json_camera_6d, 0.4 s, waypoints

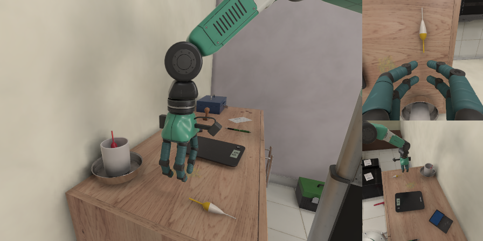R -3 122 429, -2 95 30, -42 26 -87, 18, tips 18 -17 146, 18 17 147, -18 16 147, -18 -16 146. Camera 337, 1 -95 -31
{"arm": {"position": [-0.003, 0.122, 0.429], "rotation": [0.910, 0.140, -0.391, -0.415, 0.265, -0.870], "gripper": 0.018, "thumb": [0.018, -0.017, 0.146], "index": [0.018, 0.017, 0.147], "middle": [-0.018, 0.016, 0.147], "ring": [-0.018, -0.016, 0.146]}}

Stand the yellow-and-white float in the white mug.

{"arm": {"position": [0.011, 0.141, 0.421], "rotation": [0.913, 0.088, -0.399, -0.406, 0.286, -0.868], "gripper": 0.018, "thumb": [0.018, -0.018, 0.146], "index": [0.018, 0.017, 0.147], "middle": [-0.018, 0.016, 0.146], "ring": [-0.018, -0.016, 0.146]}}
